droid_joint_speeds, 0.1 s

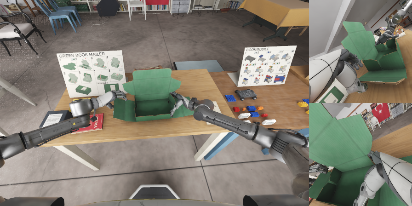R joints 31 46 -58 99 68 -11 62, 626 -80 70, -10 91 -41, 99 7 -8, 104, tips 6 -40 114, 26 143 112, 6 143 112, -11 144 108. L joints 27 58 -59 93 1 12 53, 630 205 79, 36 -45 -82, -50 64 -58, 54, tips 13 -16 134, 25 -86 135, 6 -85 135, -12 -87 131. Torso joints 787. Base. Head 0 50. Camera 129 0 681, 64 -1 -77, -1 -100 0

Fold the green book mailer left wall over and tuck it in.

[0.39, 0.05, -0.31, -0.18, 0.67, -0.23, 0.03, 0.00, 0.000, 0.000, 0.000, 0.000, 0.000, 0.000, 0.000, 0.000, 0.000, 0.000, 0.000, 0.000, -0.07, 0.06, 0.13, 0.67, -0.10, -0.85, 0.18, 0.50, 0.000, 0.000, 0.000, 0.000, 0.000, 0.000, 0.000, 0.000, 0.000, 0.000, 0.000, 0.000, 0.000, 0.000, 0.000, 0.00, 0.00, 0.00]
